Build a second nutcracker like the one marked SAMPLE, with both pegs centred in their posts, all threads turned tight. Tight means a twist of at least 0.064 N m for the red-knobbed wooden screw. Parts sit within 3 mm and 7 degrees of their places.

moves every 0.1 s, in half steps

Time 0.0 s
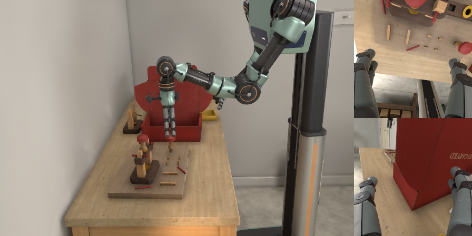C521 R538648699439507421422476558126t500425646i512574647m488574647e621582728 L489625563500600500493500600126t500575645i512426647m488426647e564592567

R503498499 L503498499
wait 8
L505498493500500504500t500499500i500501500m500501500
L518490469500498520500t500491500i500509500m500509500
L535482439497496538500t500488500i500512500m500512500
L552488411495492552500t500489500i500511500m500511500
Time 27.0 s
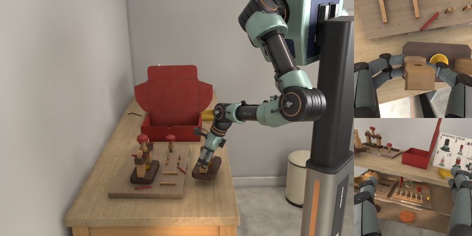C521 R625647672400507493492476597126t500425646i512574647m488574647e702582629 L520658546464592516532496595024t500522630i512482631m488481631e585579475

hold
hold
hold
L503516499500502500500
L503534499
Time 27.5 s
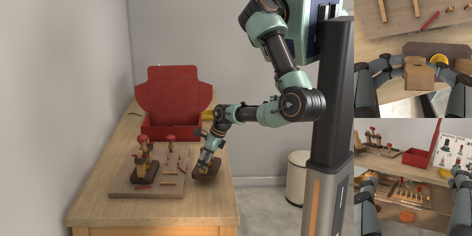C521 R625647671400507493492476597126t500425646i512574647m488574647e702582629 L520661545464592516532497595024t500522630i512482631m488481631e585579476

L503536499
L500526500
L500520500
L499514497t500482487i500513494m500514493
L501506498
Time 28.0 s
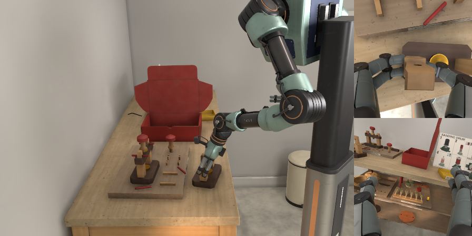C521 R625647672400507493492476597126t500425646i512574647m488574647e702582629 L520667545464592516533497594024t500522630i512481631m488481631e587582480

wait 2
L500500500
L500502500t500486492i500510496m500511495
L500500500t500495498i500504499m500504499
Lt500501500i500499500m500500501
L501498498t500502500i500498500m500498500
Lt500503499i500497500m500497500
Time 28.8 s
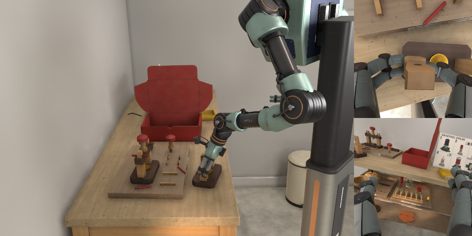C521 R625647671400507493492476597126t500425646i512574647m488574647e702582629 L520667545464592516533496594028t500524630i512480631m488480632e587582479

L501498498t500504499i500496499m500496499
L501494498t500511500i500488500m500487499
L505484498t500509501i500489501m500489501
L511472496
L517454490t500501501
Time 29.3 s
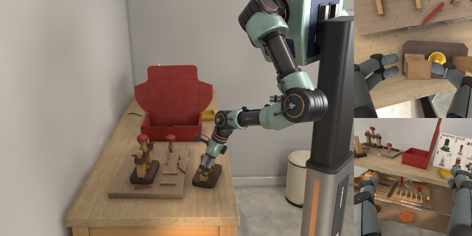C521 R625647672400507493492476597126t500425646i512574647m488574647e702582629 L521664545464592516533496594049t500534630i512469631m488468632e587580478

L523438486
L525432487
L525438489
L514462493
L503486497
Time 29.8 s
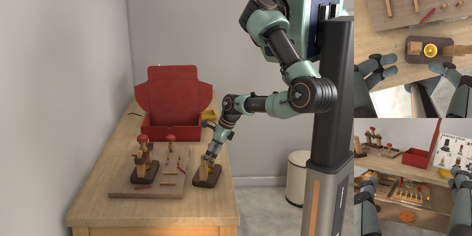C521 R625647671400507493492476597126t500425646i512574647m488574647e702582629 L527649542464592516533496594050t500534631i512467632m488467632e588570469

hold
hold
hold
hold
L498500499
hold
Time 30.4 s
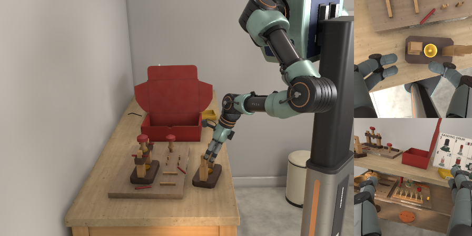C521 R625647671400507493492476597126t500425646i512574647m488574647e702582629 L527649542464592516533496594050t500534631i512467632m488467632e588570469

hold
hold
L473468512494510499500
L444438528490520498500
L419428541488528497500
L406434546485532495500
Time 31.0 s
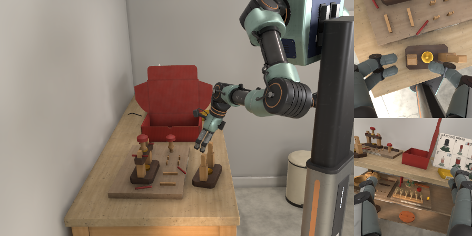C521 R625647671400507493492476597126t500425646i512574647m488574647e702582629 L518639547466593516544501590050t500534631i512467632m488467632e565571465

L400442550481536498500
L402448555481540503500
L406456559486542507500
L407464564489544510500
L406478566490544513500
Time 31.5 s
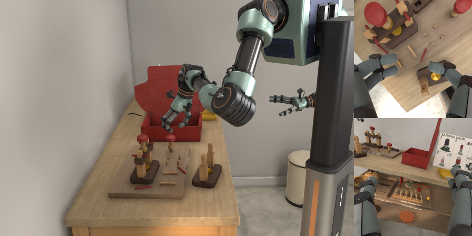C521 R624647672400507493492476597126t500425646i512574647m488574647e702582629 L491627562469594513573514567050t500534631i512467632m488467632e538580480

L404490569490546513500
L407506573490546513500
L412524577493546512500
L425546576497546503500
L437562573501546492500
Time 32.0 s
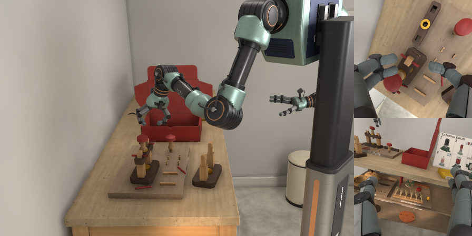C521 R624647672400507493492476597126t500425646i512574647m488574647e702582629 L468631582469593520592524531050t500534631i512467632m488467632e534595509

L450574565508544482500
L463580554511540474500
L476584544514536473500
L486584537513530475500
L495576531509522484500
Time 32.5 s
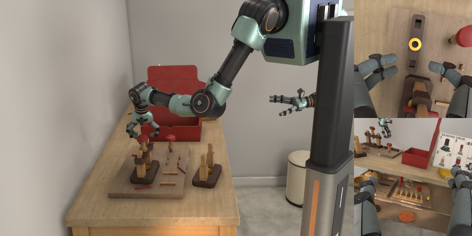C521 R624647672400507493492476597126t500425646i512574647m488574647e702582629 L459652597499594535600502498050t500534631i512467632m488467632e524592529

L500562524507514494500
L505540513503508499500
L503516503
hold
hold
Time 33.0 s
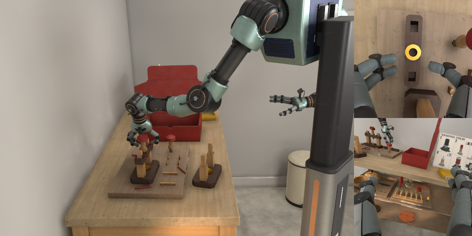C521 R625647672400507493492476597126t500425646i512574647m488574647e702582629 L459661601504593537600499491050t500534631i512467632m488467632e522591536

hold
hold
L502498496
L502496496
hold
hold
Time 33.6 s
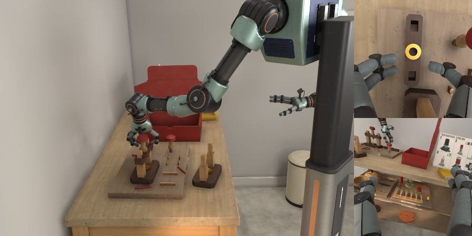C521 R624647672400507493492476597126t500425646i512574647m488574647e702582629 L459661600504593537600499491050t500534631i512467632m488467632e522591535

hold
L503520508501500503500
L504538517
L505544519
L504538517
L501532512
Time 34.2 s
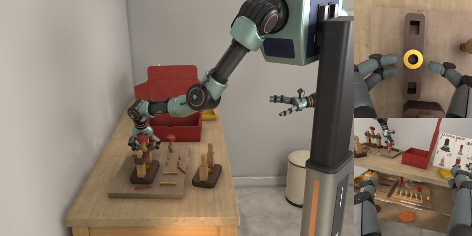C521 R624647672400507493492476597126t500425646i512574647m488574647e702582629 L460669604503593537600500491050t500534631i512467632m488467632e522590541

L501524507
L502518505
L503512503
L502506501
hold
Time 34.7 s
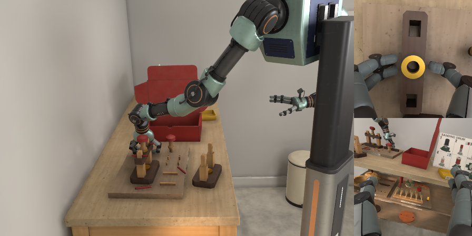C521 R624647672400507493492476597126t500425646i512574647m488574647e702582629 L460674606503593537600500491050t500534631i512467632m488467632e520589545

hold
L501498498t500496499i500504499m500504499
Lt500495499i500505499m500505499
hold
Lt500497499i500506499m500505499
Lt500493500i500505500m500506500
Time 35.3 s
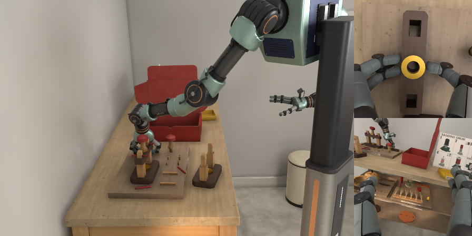C521 R624647672400507493492476597126t500425646i512574647m488574647e702582629 L460674606503593537600500491040t500529630i512472631m488472631e520589545

Lt500494500i500505500
Lt500496500i500505500m500505500
Lt500501499i500502499m500502499
Lt500496496i500506497m500506497
Lt500490494i500509495m500509495
L501494498502500501500t500488494i500509496m500509496
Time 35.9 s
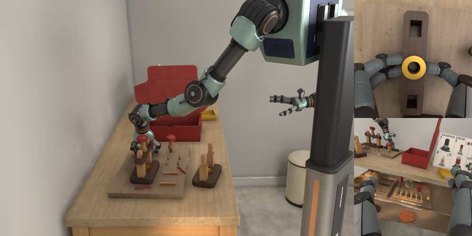C521 R624647672400507493492476597126t500425646i512574647m488574647e702582629 L460674606503593537600500491032t500526628i512477630m488477630e520589545

L500478500502502501500t500487495i500510496m500510496
L499460502503508503500i500510497
L494432508507524510500
L494408515510542517500
L498390514513558525500
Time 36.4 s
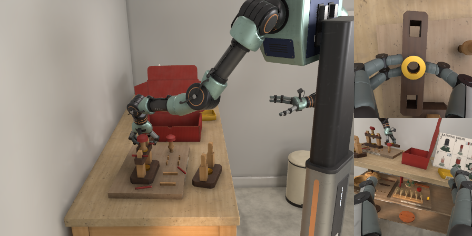C521 R624647672400507493492476597126t500425646i512574647m488574647e702582629 L459661608503591541596508474031t500525629i512477630m488477630e522590541

L508380508513568530500
L522382490510568537500
L538394473507564540500
L555416454503552543500
L566438439499536541500
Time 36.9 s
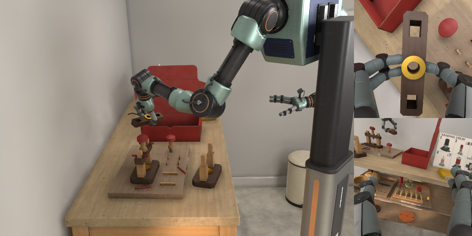C521 R624647672400507493492476597126t500425646i512574647m488574647e702582629 L466633605497589546560539430031t500525629i512477630m488477630e525593524

L584460428498514534500
L596474424500496524500
L605482426501482503500
L606488426499472478500
L594502421485464450500
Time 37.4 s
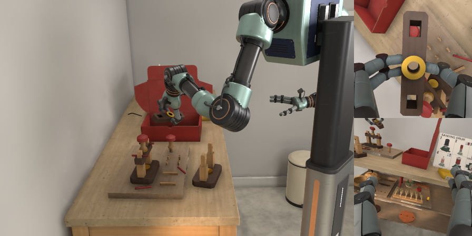C521 R625647671400507493492476597126t500425646i512574647m488574647e702582629 L491626586484588544558544432031t500525629i512477630m488477630e538589492

L575516413472462429500
L564538414477456433500
L560560424490448454500
L559562441499452473500
L553546458504466486500
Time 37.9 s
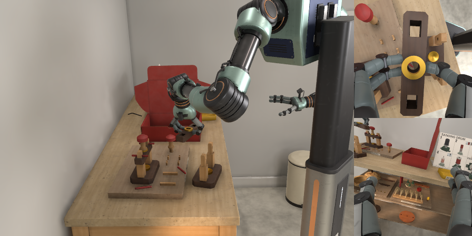C521 R624647672400507493492476597126t500425646i512574647m488574647e702582629 L509637566512594533591502459031t500525629i512477630m488477630e534572475

L536526477505480493500
hold
hold
hold
L498500499
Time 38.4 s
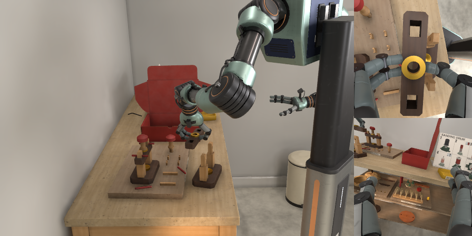C521 R624647672400507493492476597126t500425646i512574647m488574647e702582629 L514640564512593536595500468031t500525629i512477630m488477630e536569471

hold
hold
L503500499
hold
hold
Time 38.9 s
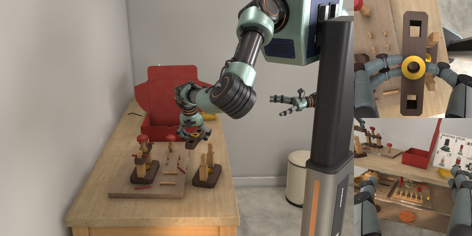C521 R625647671400507493492476597126t500425646i512574647m488574647e702582629 L514641563512593536595500467031t500525629i512477630m488477630e536569471

L500498500
hold
L510498498
L531500489
L547504483503500499500
L547510481
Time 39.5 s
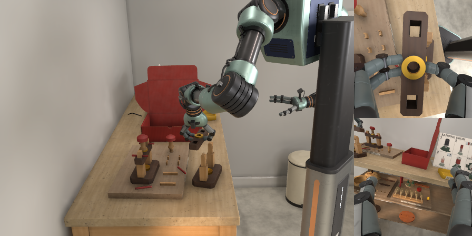C521 R624647672400507493492476597126t500425646i512574647m488574647e702582629 L519641562512592536595500467031t500525629i512477630m488477630e538567468

L540516485
L526518492
L515520496
L505518498
L503516499
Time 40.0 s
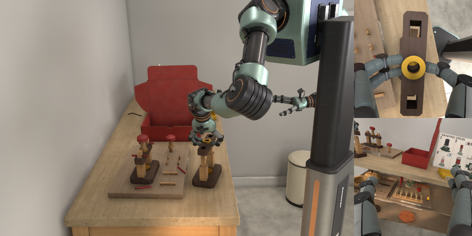C521 R625647671400507493492476597126t500425646i512574647m488574647e702582629 L525646560513592537595500467031t500525629i512477630m488477630e547570467

L500516500
L500520500
L500526500i500511496m500510497
L501534498
L500538500
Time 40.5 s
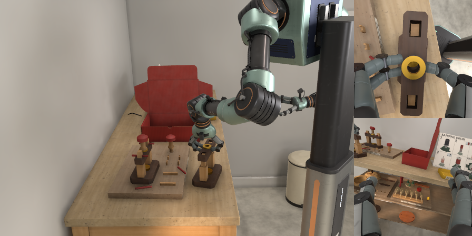C521 R624647671400507493492476597126t500425646i512574647m488574647e702582629 L525653560513592537595500467031t500525629i512477630m488477630e554577471

L500534500
L500528500
L501518498
hold
hold
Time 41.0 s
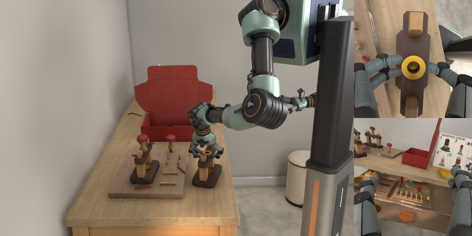C521 R625647672400507493492476597126t500425646i512574647m488574647e702582629 L525659560512592537595500467030t500525629i512477630m488477630e559581474

Lt500490496i500509496m500509497
Lt500496499i500504499m500504499
L498498499t500501500i500499500m500499500
L500494500t500502500i500498500m500498500
L500484500t500503500i500497500m500497500
L501472498t500504500i500496500m500496500
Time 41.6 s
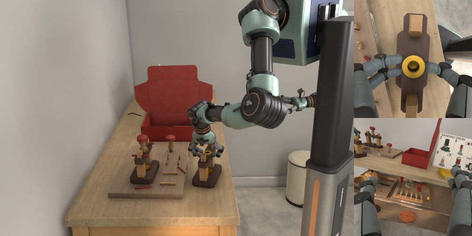C521 R625647672400507493492476597126t500425646i512574647m488574647e702582629 L525657560512592537595500467036t500528629i512475631m488475631e558580474

L498458499t500507500i500493500m500493500
L498450499t500505500
L500466500i500496500m500496500
hold
hold
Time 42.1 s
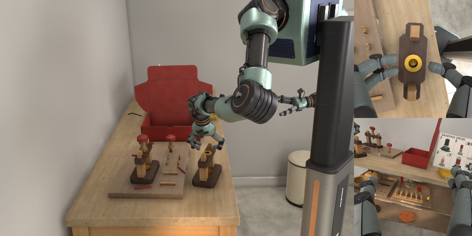C521 R624647671400507493492476597126t500425646i512574647m488574647e702582629 L525649560513592537595500467048t500533629i512469631m488469631e550574469

L500498500t500499500
hold
L496494498497498501500t500502503i500495505m500495505
L482472492490484509500t500506508i500495507m500495507
L463450486480470520500i500494507m500494507
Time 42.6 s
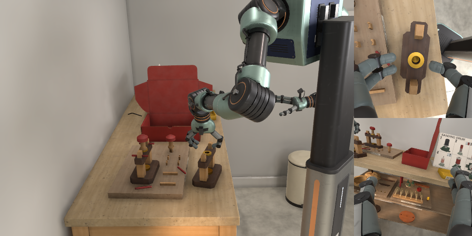C521 R625647671400507493492476597126t500425646i512574647m488574647e702582629 L523646559506594533597503474056t500536634i512464636m488464636e548572468

L442448479474456526500
L422460473471442527500
L409490469473432523500
L407520468478430516500
L430548476480440511500
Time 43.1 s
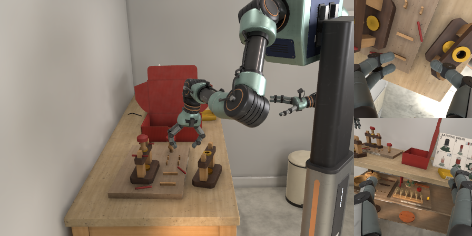C521 R625647672400507493492476597126t500425646i512574647m488574647e702582629 L501642550478597505595521525060t500539637i512462638m488462639e546578474

L456566485477450507500
L481572494481462505500
L496568498488474503500
L503550499493486501500
L503526499
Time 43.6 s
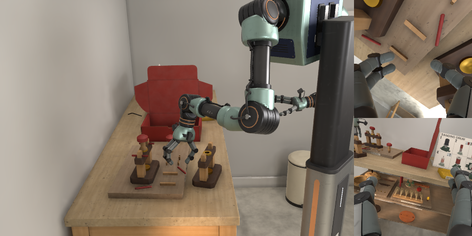C521 R625647672400507493492476597126t500425646i512574647m488574647e702582629 L497658549476596487585527546060t500539637i512462638m488462639e560595494

hold
hold
hold
hold
hold
L499498502
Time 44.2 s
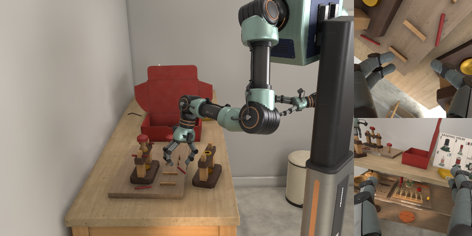C521 R625647672400507493492476597126t500425646i512574647m488574647e702582629 L497658549476596487585527546060t500539637i512462638m488462639e560596495

hold
hold
hold
L500526496500498500500
L500550496
L500554496
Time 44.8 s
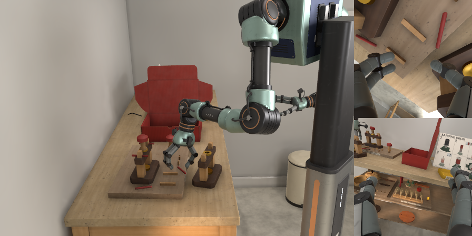C521 R625647672400507493492476597126t500425646i512574647m488574647e702582629 L496664549476596486584527546060t500539637i512462638m488462639e562597497

L501542498502500501500
L501532498
L500522500
L493510510
L489502521
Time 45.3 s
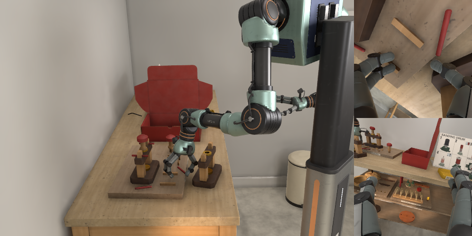C521 R625647671400507493492476597126t500425646i512574647m488574647e702582629 L496671549476596487584527547060t500539637i512462638m488462639e563598500

L484500526
L484496526
L486486516
L491478505
L494482499t500494499
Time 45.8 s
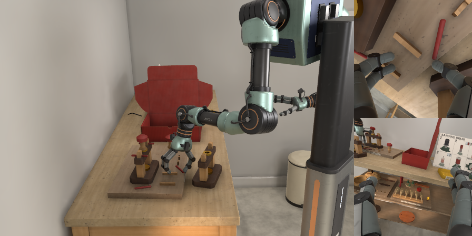C521 R625647672400507493492476597126t500425646i512574647m488574647e702582629 L494669554476596487584527546062t500540637i512462638m488462639e561600505

Lt500499500
hold
hold
hold
hold
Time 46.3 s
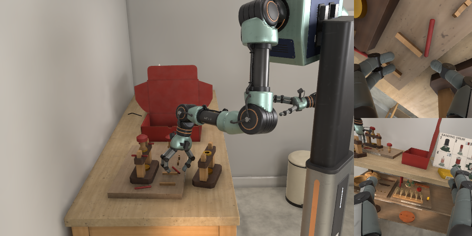C521 R625647672400507493492476597126t500425646i512574647m488574647e702582629 L494668554476596487584527547060t500539637i512462638m488462639e561599504

L499500497
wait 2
L501498498
hold
L500494500t500498498i500505495m500505495
L497476512501508494500t500488492i500513492m500512492
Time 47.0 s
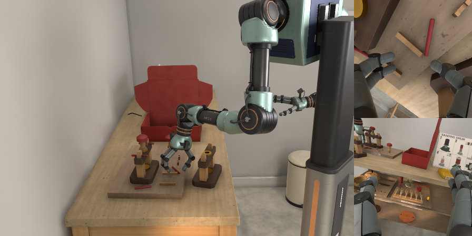C521 R625647672400507493492476597126t500425646i512574647m488574647e702582629 L494668554476596487585527546056t500538637i512464636m488464636e561599504

L494458528503518484500m500512493
L489464545508530471500i500510496m500510496
L487482555513536464500i500509499m500509499
L488502552513532471500t500498500i500505500m500506500
L493516536508522482500t500498500i500505500m500505500
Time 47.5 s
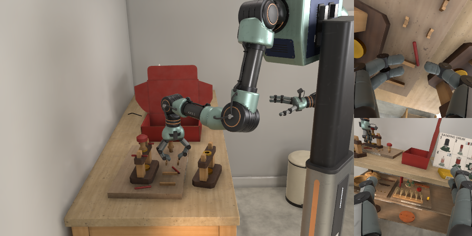C521 R624647672400507493492476597126t500425646i512574647m488574647e702582629 L491663566498600499597503523031t500527629i512479631m488479631e549599509

L498514519t500497500i500505500m500505500
Lt500493500
L503500499502500501500t500495500
Lt500495500
Lt500496500
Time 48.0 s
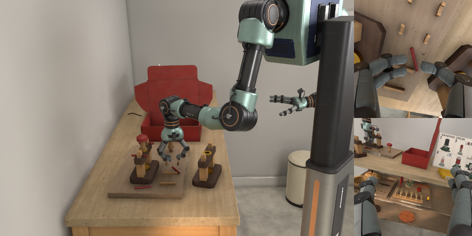C521 R625647672400507493492476597126t500425646i512574647m488574647e702582629 L491664568500600500598500521020t500520630i512483631m488483631e547600512

L499502497t500499499i500502499m500503499
L501522498t500498500i500501500m500501500
L501542498501502498500t500498499i500503499m500503499
L501546498t500499500i500499500m500499500
L499536497i500499500
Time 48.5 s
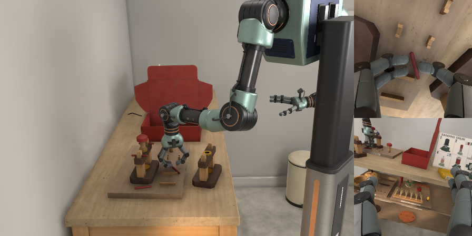C521 R624647672400507493492476597126t500425646i512574647m488574647e702582629 L491673568501600500598499520016t500517629i512484630m488485630e548600514

L501526498
L503518499
L504508500500494500500
L508502501500488500500
L511498505499482502500
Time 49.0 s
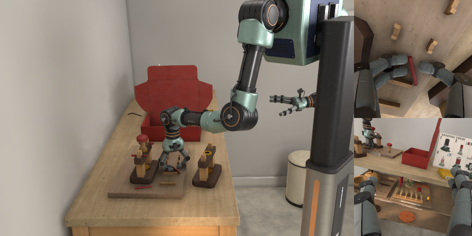C521 R624647672400507493492476597126t500425646i512574647m488574647e702582629 L492676568501600500597499525017t500518629i512483630m488483631e549601516

L515498506499478502500
L515500505500478500500
L515500505501480498500
L510502502500486500500
L505504502
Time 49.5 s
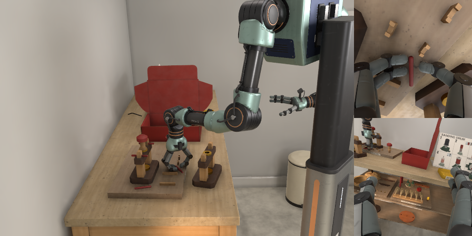C521 R625647672400507493492476597126t500425646i512574647m488574647e702582629 L495676570500600500591500541017t500518629i512484630m488483630e552602517

L504504500500498500500
L503502499
Lt500500501
Li500500501
Lt500496501i500504501m500504501
hold
Lt500496500i500505500m500505500
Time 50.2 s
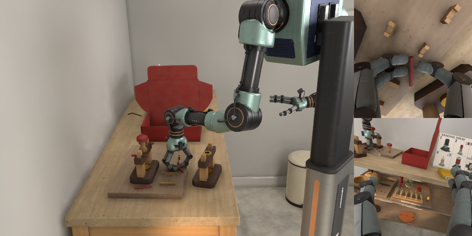C521 R625647672400507493492476597126t500425646i512574647m488574647e702582629 L496676570500600500591500541012t500515630i512486631m488485631e552602517

Lt500496500i500505500m500505500
Li500505500m500505500
Lt500497500i500505500m500505500
Lt500497500i500505500m500505500
Lt500500499i500500499m500500499
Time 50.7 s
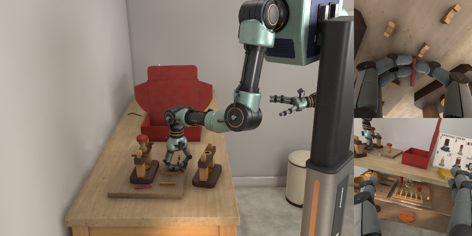C521 R625647672400507493492476597126t500425646i512574647m488574647e702582629 L496676570500600500591500541003t500511630i512491631m488491631e552602517

Lt500499498i500501499m500501499
L501504498t500498498
Lt500497499i500502500m500502500
Li500502500m500502500
L501500498
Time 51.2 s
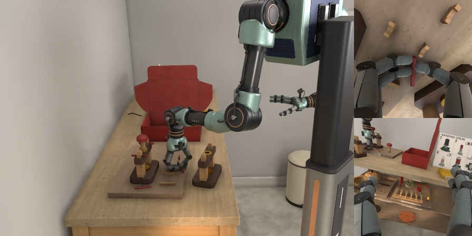C521 R625647672400507493492476597126t500425646i512574647m488574647e702582629 L496676570500600500591500541003t500511629i512491630m488491630e552602517

L501496498
L501490498
L501482498
L501476498t500497499i500503499m500503499
L499472497t500497498
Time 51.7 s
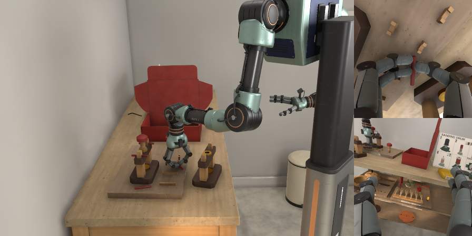C521 R624647672400507493492476597126t500425646i512574647m488574647e702582629 L496672570500600500591500541002t500511629i512492631m488492631e552601516

L499472497
L501480498t500496498i500503498m500503498
hold
hold
hold
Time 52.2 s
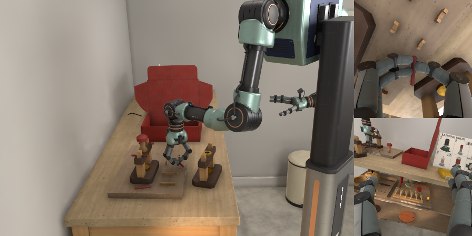C521 R624647672400507493492476597126t500425646i512574647m488574647e702582629 L496669570500600500591500541002t500511629i512492630m488492630e552601515

L501472487500478500500
L503446473500454500500
L506438457500438500500
L510444448500432500500
L512452442500430500500
